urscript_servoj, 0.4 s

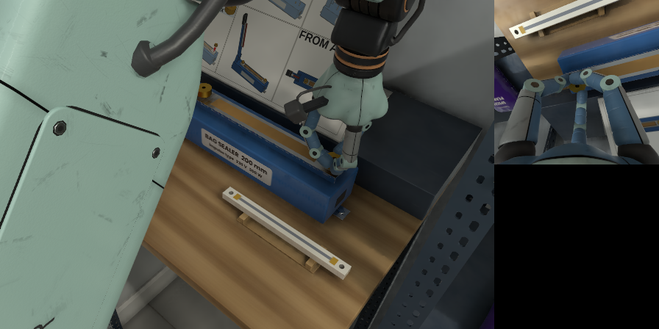R joints 16 28 84 3 60 -37, 516 -152 101, -1 0 -100, 94 34 -1, 19, tips 0 -17 146, 12 -10 139, -11 17 146. Torso joints 239. Base. Camera 48 -141 517, 70 17 -70, 28 -96 4
servoj([0.2834, 0.4943, 1.4587, 0.0512, 1.0410, -0.6503])
rq_move(221)
set_thumb([0.000, -0.017, 0.146])
set_index([0.012, -0.010, 0.139])
set_middle([-0.011, 0.017, 0.146])
set_torso([0.239])
set_base([0.000, 0.000, 0.0000])

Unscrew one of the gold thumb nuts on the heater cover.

servoj([0.2824, 0.5047, 1.4445, 0.0527, 1.0458, -1.5650])
rq_move(250)
set_thumb([0.000, 0.001, 0.136])
set_index([-0.003, 0.012, 0.139])
set_middle([0.001, -0.014, 0.130])
set_base([0.000, 0.000, -0.0001])
